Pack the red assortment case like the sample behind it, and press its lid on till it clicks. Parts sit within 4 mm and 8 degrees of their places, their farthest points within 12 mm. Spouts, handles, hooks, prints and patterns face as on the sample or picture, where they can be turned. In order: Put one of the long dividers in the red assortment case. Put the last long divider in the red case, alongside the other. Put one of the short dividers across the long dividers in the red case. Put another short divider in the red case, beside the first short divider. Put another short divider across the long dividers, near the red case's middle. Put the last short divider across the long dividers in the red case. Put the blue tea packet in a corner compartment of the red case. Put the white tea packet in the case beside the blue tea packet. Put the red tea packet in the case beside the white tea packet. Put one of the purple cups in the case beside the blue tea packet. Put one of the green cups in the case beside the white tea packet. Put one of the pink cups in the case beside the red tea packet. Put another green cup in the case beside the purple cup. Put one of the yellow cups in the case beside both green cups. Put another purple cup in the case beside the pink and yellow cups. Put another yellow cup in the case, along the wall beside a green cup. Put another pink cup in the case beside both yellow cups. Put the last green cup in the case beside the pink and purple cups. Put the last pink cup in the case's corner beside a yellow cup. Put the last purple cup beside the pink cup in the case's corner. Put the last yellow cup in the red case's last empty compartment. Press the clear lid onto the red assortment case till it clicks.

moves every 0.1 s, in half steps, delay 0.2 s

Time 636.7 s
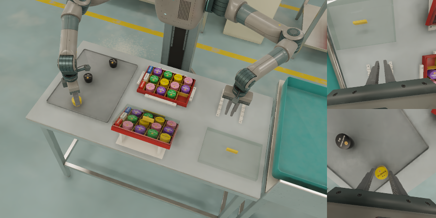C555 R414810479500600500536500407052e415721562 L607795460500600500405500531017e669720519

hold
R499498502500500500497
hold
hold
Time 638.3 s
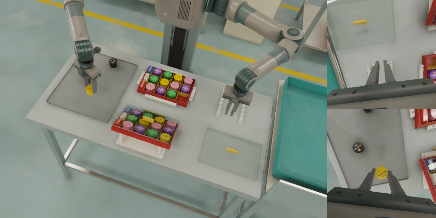C555 R435794486499600500582500443046e413708567 L608795460500600500405500531017e669720519

R651498540501400498500
R652498536501400498500
R651500530501400498500
R651498523501400498500
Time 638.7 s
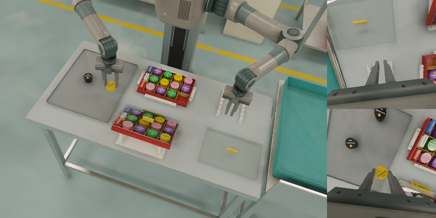C555 R461793493499600500600501498046e418705564 L608795460500600500405500531017e669720518

R652498519501400498500e575508442
R651498513500400497500e585508439
R652500509500400497500
R652500503498400499500
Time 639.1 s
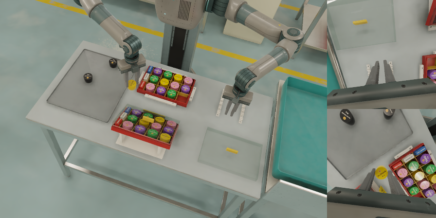C555 R486793497499600500584500554046e428705556 L608795460500600500405500531017e669720518

R654498497500400500500
R652498493500400500500
R651500490501400498500
R645502488500402497500
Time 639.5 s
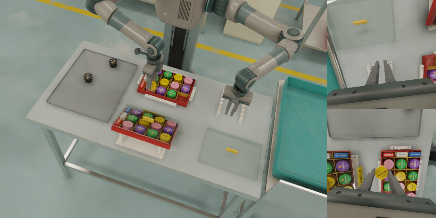C555 R512794498499600500539500592046e444707545 L608795460500600500405500531017e669720518

R635512488500408497500
R617522489498418499500e606536470
R593530491498438499500e590532478
R566534493498458499500e568534484
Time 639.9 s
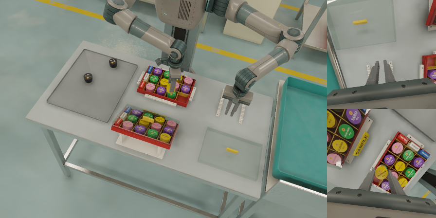C555 R537794495500600501483499599046e465713537 L608795460500600500405500531017e669720518

R541530496498478499500e543528490
R521524499
R507514500
R503508502
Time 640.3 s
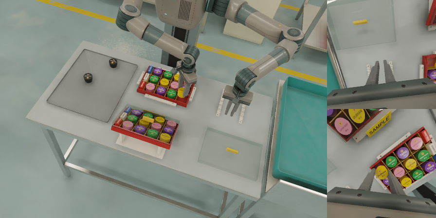C555 R551800494500600501455499589046e477718534 L608795460500600500405500531017e669720518

hold
hold
hold
R498506503
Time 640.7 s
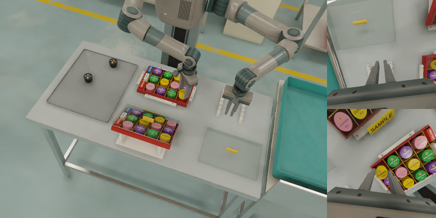C555 R552802493500600500454500589046e478719534 L607795460500600500405500531017e669720518

R496518502
R496532502
R496542502
R498536503
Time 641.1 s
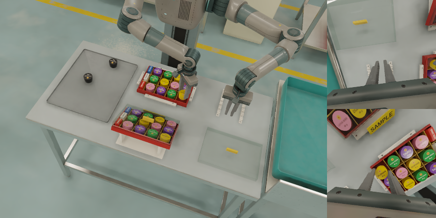C555 R552804493500600500454500589046e478720534 L608795460500600500405500531017e669720518

R498524503
hold
hold
R499500502
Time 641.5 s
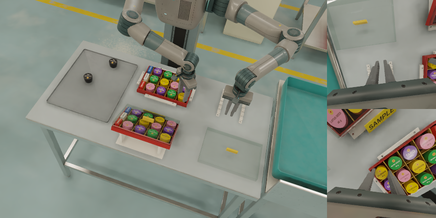C555 R552810493500600500454500589046e478724533 L608795460500600500405500531017e669720518

hold
hold
R499500502500500500509 L499498502500500500506
hold
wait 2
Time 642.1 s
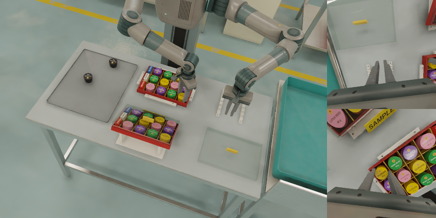C555 R552810493500600500454500589055e478724533 L608795460500600500405500531020e669720518

R500492503 L499496502500504500500
R500486503 L500496497500510500500
R496466505 L499498482500526500500
R490442507 L500498460498548499500
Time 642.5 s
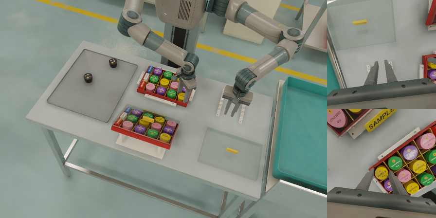C555 R552810493500600500454500589055e479724533 L608795459499600500405499532023e669720518

R465422516 L500498437498572499500
R434414530 L502496416498588499500
R399422546 L503498401500598500500
R367442562 L503498394498602499500
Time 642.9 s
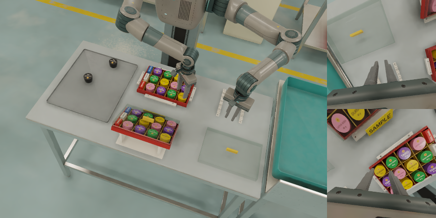C555 R547799495500600500454500589055e473717535 L608795450500600500423500564023e664721514

R345464570e349468553 L503506391498602499500
R336482576e342478565 L503514394498602499500
R332492578e344488575 L504524400497600500500
R331498579502500501500e346496586 L504532412497596500500
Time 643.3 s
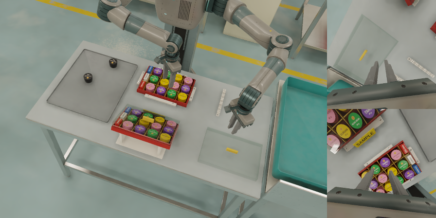C555 R527792504500600499454501589055e455711540 L609796433500600501464499593023e654722508

R329500578e350502597 L505532428497584500500
R329500578e357506607 L503526444497566498500
R332500578e364510618 L501518463497544498500
R335500577e372514627 L500510480
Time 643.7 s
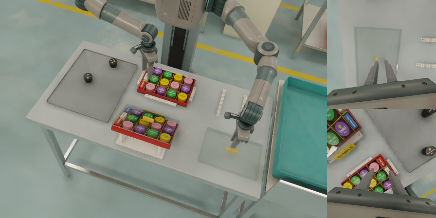C555 R499791516500600499454501589055e428708555 L609801419499600501517499599023e639727500

R344500572e388520626 L502504491
R360500564e407520618
R386500553e432514599
R413500541
